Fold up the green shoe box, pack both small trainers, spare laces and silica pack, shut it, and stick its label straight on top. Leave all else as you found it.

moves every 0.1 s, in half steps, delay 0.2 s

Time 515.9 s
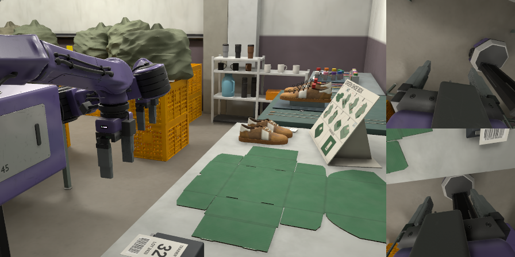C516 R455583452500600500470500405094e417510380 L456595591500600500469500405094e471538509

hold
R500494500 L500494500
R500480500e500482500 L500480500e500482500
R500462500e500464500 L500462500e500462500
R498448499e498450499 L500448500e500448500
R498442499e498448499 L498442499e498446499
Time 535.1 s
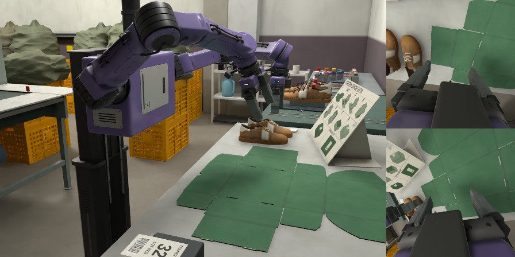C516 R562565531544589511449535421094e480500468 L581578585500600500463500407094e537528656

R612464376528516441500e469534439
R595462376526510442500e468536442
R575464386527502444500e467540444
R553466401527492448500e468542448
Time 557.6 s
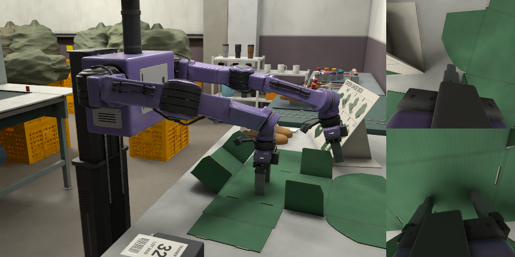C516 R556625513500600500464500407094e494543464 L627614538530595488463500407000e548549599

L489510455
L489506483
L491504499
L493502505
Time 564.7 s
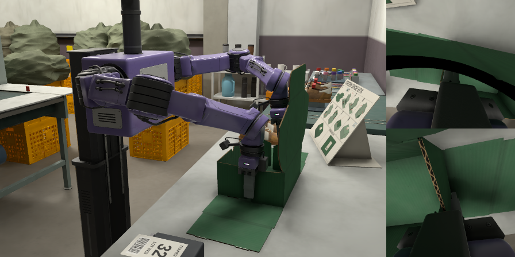C516 R542621491499600500459500409007e477537446 L579599547513599495458501409000e549535629

L508452591473502517500e457510614
L531464595468502522500e452524607
L542472595467504524500e451528593
L549476597466504522500e454524574
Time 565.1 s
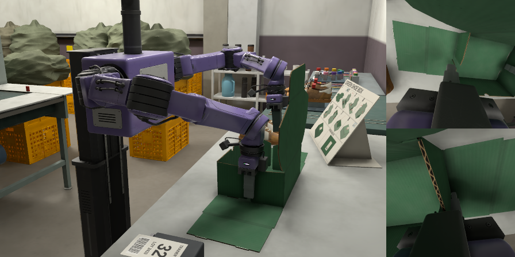C516 R542621491500600500459500409007e477537446 L577591562504598482457486411000e544533646

R500506500502500499500 L549478597466504522500e457518560
R499504498506500498500 L549478595468502522500e468516543
R499502496512500493500 L549476595466502522500
R499500496520500490500 L547478595466504522500
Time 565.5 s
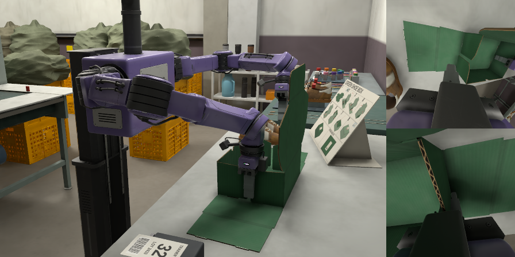C516 R542621491500600500459500409007e477537445 L586586580489591461459460418000e535538662

R498500494525500488500 L546484594466504522500
R498500494527500487500e450528466 L541506587468504522500
R498500494527500487500 L536534574470502521500
R499500496525500488500 L521570541476502516500
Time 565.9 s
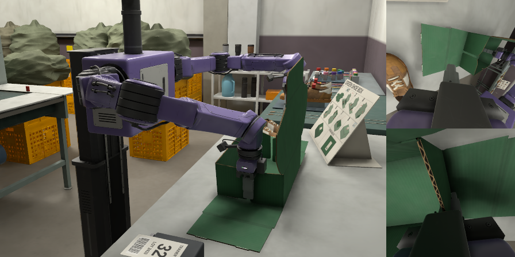C516 R542621490506599512459514410007e472539442 L594582598476578442465437430000e532540666

R501500497522502489500 L505590507483502511500
L485582467488500507500
R500500500 L472556440488500507500e500528496
L465532428488500507500e497522499
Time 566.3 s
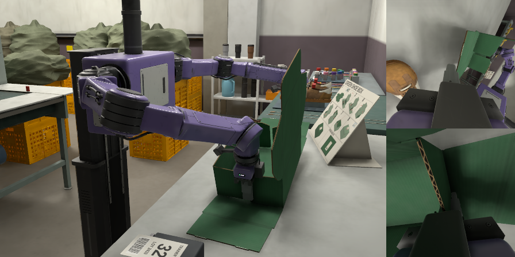C516 R541621489512596526460529413007e464543437 L598595605467566432471424441000e535545662

L465518428487500505500e496518501
R501500502491500504500 L475504448489500504500
R501500504480500510500 L486490469493500503512
R503500507471500514500 L491484482493500503500
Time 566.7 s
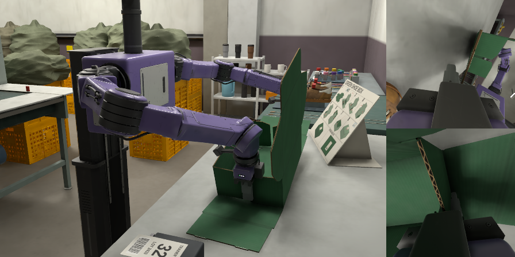C516 R541621489512596526460529413007e464543437 L592601592465558427474419448000e535549661

R503502507469500514500 L489486478491500504538
R502504506471500514500e550482534 L486498469491500506500
R501506502477500511500 L481508458491500506540
R500508500484500509500 L476516449489500504538
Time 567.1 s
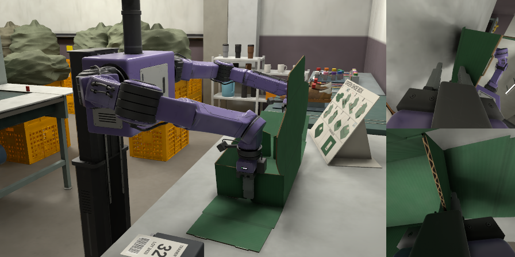C516 R542620491505599510458511410007e471539441 L589599587464554424476416452050e534550662

R499510498491498506500 L472518440489500504500
L463512422
R499510498500500500500 L454502402
L449490389504500499500
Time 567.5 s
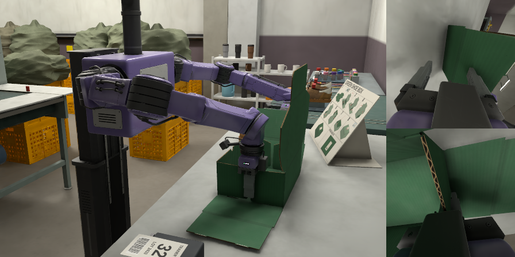C516 R542620491500600500459500409007e477537445 L585602578462547421479412458088e535552661

L447484388509500496500
L450476397514500492500e515490479
L457470409518500491489
L470484435531500486500
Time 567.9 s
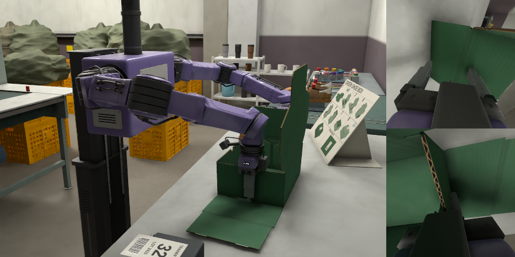C516 R542620491500600500458500409007e477537446 L575600558463550422478414455088e537551658

L481506458543500479500
L489520478551500476505
L494522485552500475500
L499522492554500474497
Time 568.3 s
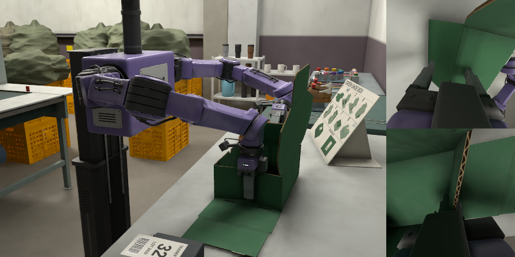C516 R542621490501600500458501409007e476537445 L570598547469569435470428438076e541546653

R499506503 L501524497556500473486e523450439
L505528507556498473500e520460438
L510530513552498475486e517460435
L510538515545500478500e514468438
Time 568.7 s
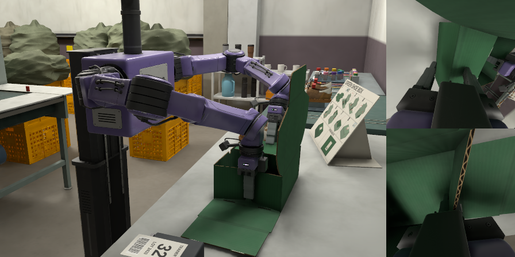C516 R542621490501600500458500409007e477537445 L569601546482591462460457419067e545537643

L511546517538500483493e512482444
L511556517531500486500e510500455
L511558517527500487500
L513548523529500486500
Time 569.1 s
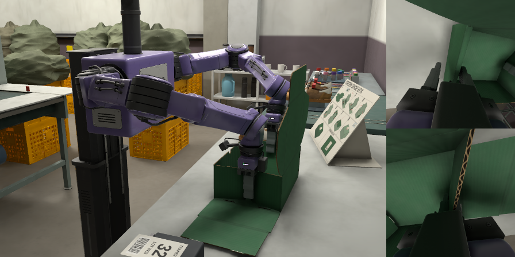C516 R542621491500600500458500409007e477537446 L570607547494599487457485411047e548531633

L517532532533500485460
L519520531527500487460
L513514523517500493474
hold
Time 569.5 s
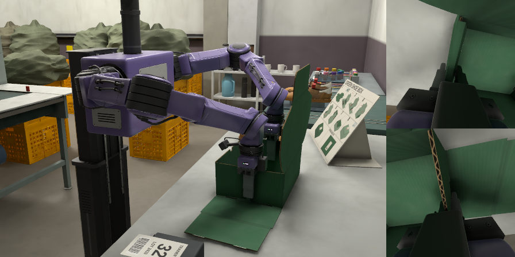C516 R542620491500600500458500409007e477537446 L571613550503600503456503410027e549529625

L510514513
L510510513
L510508513
hold
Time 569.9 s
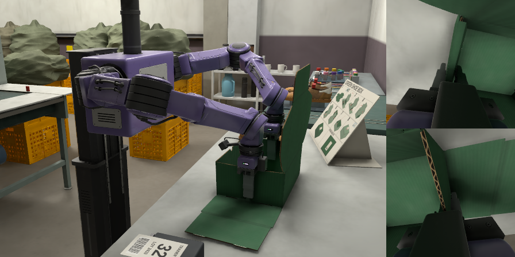C516 R542621491500600500458500409007e477537446 L571613550502600502456503410025e549529625

hold
hold
hold
hold
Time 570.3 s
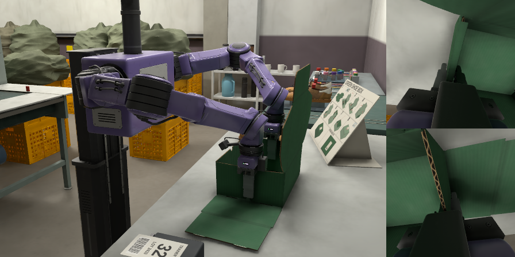C516 R542621491500600500458500409007e477537446 L572613551502600502456502410022e549529626

hold
hold
hold
L506504509
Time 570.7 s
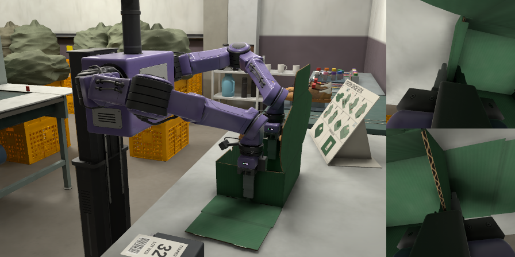C516 R542621491500600500458500409007e477537446 L572613551502600502456502410020e549529626

L506502509
hold
hold
hold
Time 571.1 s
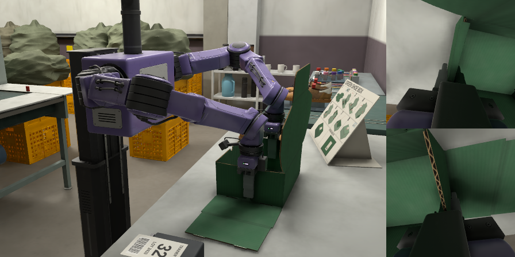C516 R542621491501600500458501409007e477537445 L572612551502600502456503410018e549529626

hold
R500508496499500503534 L504506505504500500500
R500504496 L503504503497500503500
R501500497 L503504503497500503500
